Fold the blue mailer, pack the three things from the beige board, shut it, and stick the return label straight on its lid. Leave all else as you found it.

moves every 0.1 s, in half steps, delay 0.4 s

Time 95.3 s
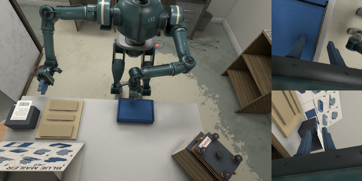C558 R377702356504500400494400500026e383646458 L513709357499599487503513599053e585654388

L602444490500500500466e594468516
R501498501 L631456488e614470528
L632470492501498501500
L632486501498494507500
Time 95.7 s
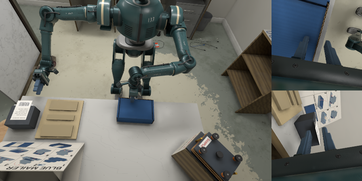C558 R373703355504501400500400499026e383646458 L513706357500599488503512599034e585653388

L633500510495488513500
L632508522491478519500
L621512530491472525500
L576508523494480517500
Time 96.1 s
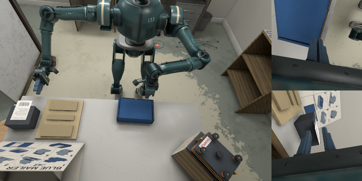C558 R373702356504501400500400499026e383646459 L538696356499599488503512599000e606648393

L527502508
L500500500500500500500
hold
hold
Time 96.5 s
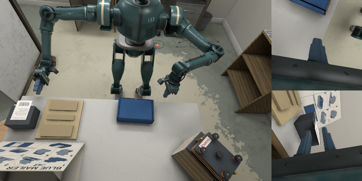C558 R373702356504500400500400500026e383646459 L565697360488597481486517598000e633650413

hold
hold
hold
R500502500
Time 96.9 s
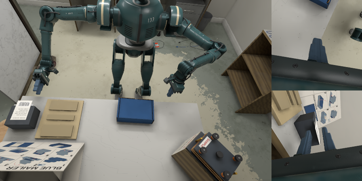C558 R373702356504501400500400499026e383646459 L568698361486597480483518597000e636650417

hold
hold
R499500501
hold
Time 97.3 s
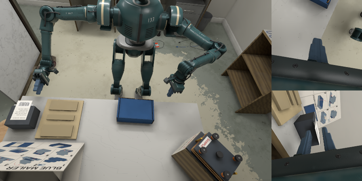C558 R373702356504501400500400499026e383646459 L568698361486597480483518597000e636650417

B498498500
B492491501
B484483503
B478476504
R499500501 L499498501 B477475503
B480478502
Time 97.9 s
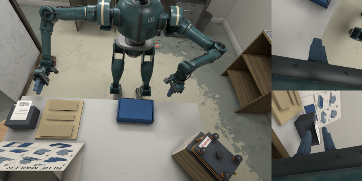C558 R373702356504501400500400499026e383646459 L568698361486597480483518597000e636650417

B488486502
hold
hold
hold
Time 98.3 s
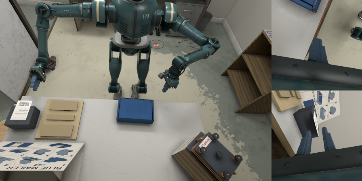C558 R365702363505500400500400500026e374646465 L560697370486597480482518597000e628650426

L500500500
hold
hold
R501502460500500500497
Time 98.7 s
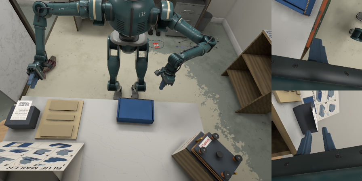C558 R362703365505501400500400499026e370646468 L557698373486597480482518597000e624650430

R501504422
R503504410
R503502421
R502502432
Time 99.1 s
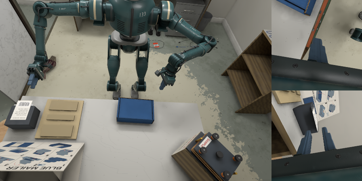C558 R362702365505501400500400499026e370646468 L557698372486597480482518597000e624650429

R502502443500500500493
R502500455
R501500466500502500484
R501502480
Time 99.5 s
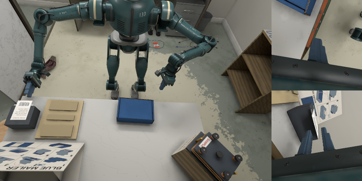C558 R362703348505500400500400500023e373653457 L557698372486597480482518597000e624650430

hold
hold
R500498503
R498496518
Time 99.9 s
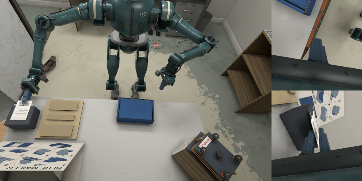C558 R363703338505500400500400500008e375657450 L557698372486597480482518597000e624650430

R497490538
R497468555
R505448555
R548458534
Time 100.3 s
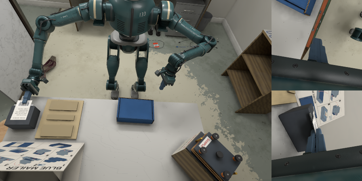C558 R363703337505500400500400500000e376657449 L557698372486597480482518597000e624650430

R597482513499500501500
R623500500500502500500
R625500499
R625500499500502500500
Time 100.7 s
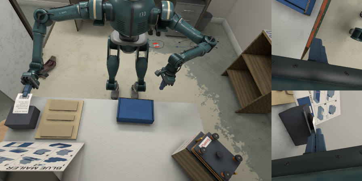C558 R363697347504500400500400500000e372650459 L557698372486597480482518597000e624650430

R625500499499502501500e508518465
R623500500499502501500e511520457
R623498500500502500500e515522451 L499500496
R623500500 L488496476499504501500
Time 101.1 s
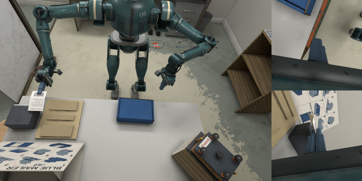C558 R386695349504500400500400500000e371649462 L557698372486597480482518597000e624650430

R622500499500502500500 L476494451500506503500
R622502499 L470494438498508504500
R620500500500502500500 L471494437497508503500
R622498502500502500500e555544424 L473494438497508503500
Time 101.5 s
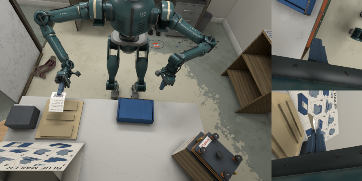C558 R413695349502500400500400500000e374653453 L557698372486597480482518597000e624651429

R624500502500502500500e567544419 L471494437498508504500
R627500499500502500500e579548421 L471494437498508504500
R629500498e590550427 L471494440497506503500
R632498501500502500500e601548433 L471494440497506503500
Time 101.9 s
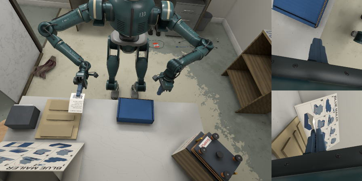C558 R439695349501500400500400500000e381663439 L552697360483596480487518597000e617651421

R634500501e613546439 L473496438497508503500
R640500501501502499500e624542445 L471494437497508503500
R643500501e633536455 L474494442497506503500
R646498501500502500500e640526465 L483496464499504501500
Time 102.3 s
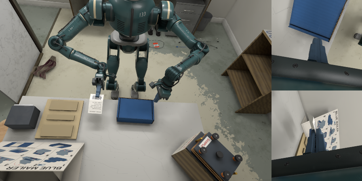C558 R466695349500500400500400500000e398673423 L546695347479596480492519598000e607651413

R637498501e634520479 L493498487499502501500
R586498502e585510492
R531500501 L501500501
hold
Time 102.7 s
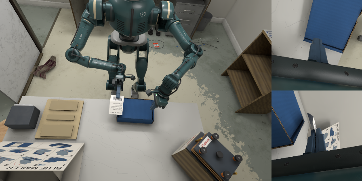C558 R496695349498500400500400500000e424682411 L540694334477595480497520598000e596650406

hold
R504508496500498500500 L461506496
R506518492500496500500 L420510493
R504522493 L408516492
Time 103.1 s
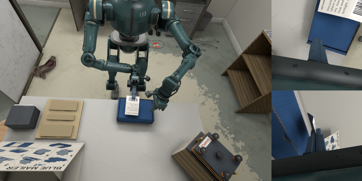C558 R515695349497500400501400500000e443684409 L539694332476595480498520598000e594650405

R503520494500498500500 L424520494
R504516499 L441524495
R501516499 L452526495
R500514500 L462532497e469504493
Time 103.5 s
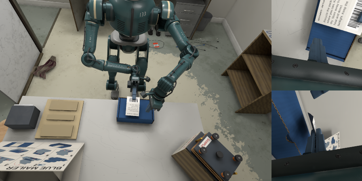C558 R516697348499500400500400500000e443685409 L531695332476595480498520598000e588650403

R500512500 L472536499e477506496
L486532499e485516498
L496530498e493516501
L501518499
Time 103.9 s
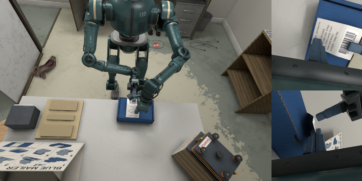C558 R516700347500500400500400500000e443686410 L517700330476595480497520598000e577652400

hold
hold
R500500500500500500510
R500500500500500500509
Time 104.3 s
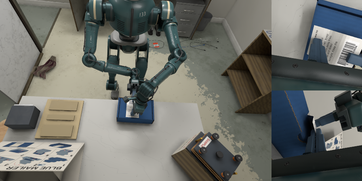C558 R516702347500500400501400500000e444686410 L513706330476595480497520598000e574654400

hold
hold
R501500510
R500500533
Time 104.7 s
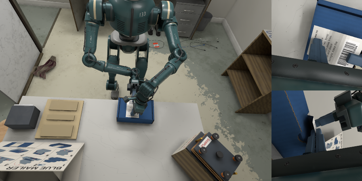C558 R516702347500500400501400500002e444687410 L513707330475595479497521598000e574654400

R502498558
R502494575e498512510
R500490571500500500532e498508507 L501504501
R494490549e496504504 L501492507
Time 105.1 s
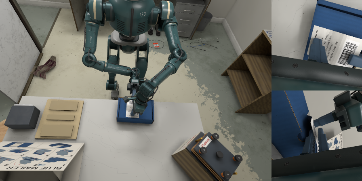C558 R516702348500500400501400500008e443687410 L513707330475595479498521598000e574654400

R485490531 L502488526
R479488525 L502494550
R471486522 L502508552
R463486516 L500520530
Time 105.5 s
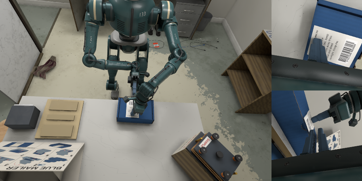C558 R516700362500500400501400500009e443689412 L513707330475595479497521598000e574654400

R454484510 L498518510
R446484507e446506518
R456486503e454510521 L500504506501500499500
R477494502e478504512 L501492510
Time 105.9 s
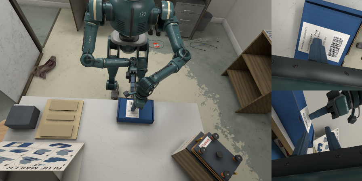C558 R512698368500500400501400500040e439689413 L514706339476595479497521598000e582655402

L502488526
L501494548
L500508550
L500520530
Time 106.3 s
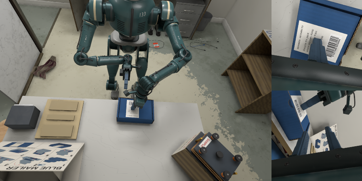C558 R502695370500500400501400500040e428690416 L513707340476595479497521598000e583656402

L501520510
hold
L503498503
L505476506
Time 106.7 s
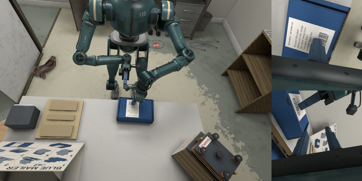C558 R502694370500500400501400500040e428690416 L514706348476595479497521598000e588656404

L514454509501500499540
L525446512501498499500
L542452518501496499500
L557456526503494497500
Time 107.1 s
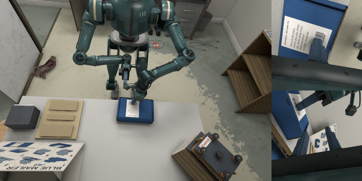C558 R502694370500500400501400500040e428690416 L514707349476595479497521598000e589657404

L575460534504490496500e561474528
L592462540506488495500e569472536
L609468546507486493500e580478551
L623472550507484493500e583484562
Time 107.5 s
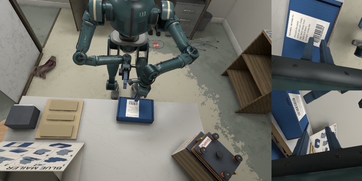C558 R502694370500500400501400500040e428690416 L519697352477595479496520598021e594653405

L603480543506486495500e566490556
L552490523e534490531
Le505498506
hold
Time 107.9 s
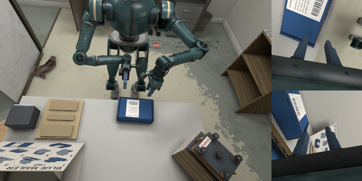C558 R502694370500500400501400500040e428690416 L538689360482597481488517598040e609648414

L500502500
hold
hold
hold
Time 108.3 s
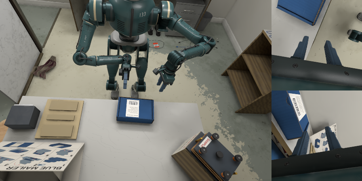C558 R501694370500500400501400500040e428690416 L552686366486597482483515597040e618646421

R501498499
hold
hold
hold
hold
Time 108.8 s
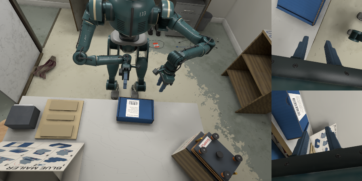C558 R502694370500500400501400500040e428689416 L552686366486597482483515597040e618646421

hold
hold
hold
hold
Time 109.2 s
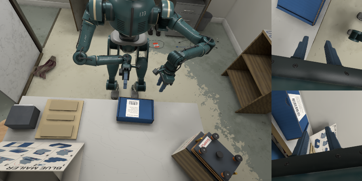C558 R502694370500500400501400500040e428689416 L552686366486597482483515597040e618646421

hold
hold
hold
hold
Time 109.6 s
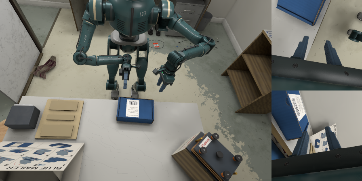C558 R502694370500500400501400500040e428689416 L552686366486597482483515597040e618646421

done
